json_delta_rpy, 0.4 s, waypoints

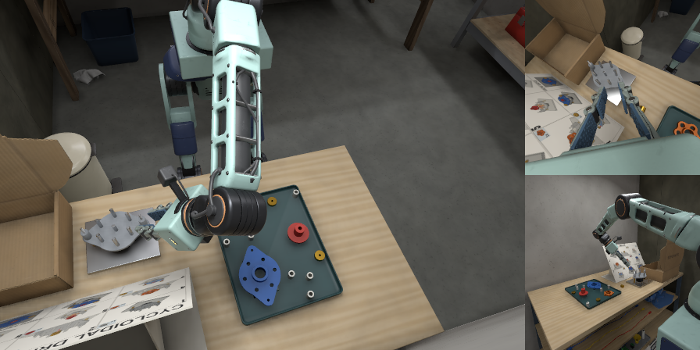R 568 -229 157, -43 -51 -75, -74 67 -3, 28. Base. Camera 905 -142 806, -51 21 -83, 27 96 8

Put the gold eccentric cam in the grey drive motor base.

{"arm": {"position": {"x": -15.8, "y": 17.0, "z": -18.7}, "rotation": {"roll": -1.4, "pitch": -28.1, "yaw": -1.6}, "grip": 0.22}, "base": {"forward": 0.0, "left": -0.1, "turn_left": 0.0}}
